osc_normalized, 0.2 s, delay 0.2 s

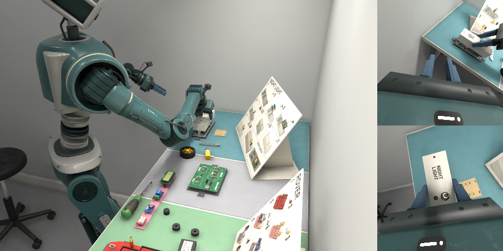R 570 71 72, 43 42 -80, 70 -71 0, 57. L 457 295 139, 77 -29 -57, -34 -94 2, 27. Base. Camera -122 -1173 732, 39 80 -45, 90 -44 -1

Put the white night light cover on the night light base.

[-0.001, -0.006, -0.019, 0.000, 0.000, 0.000, 0.13, 0.000, 0.000, 0.000, 0.000, 0.000, 0.000, 0.51, 0.000, 0.000, 0.000]
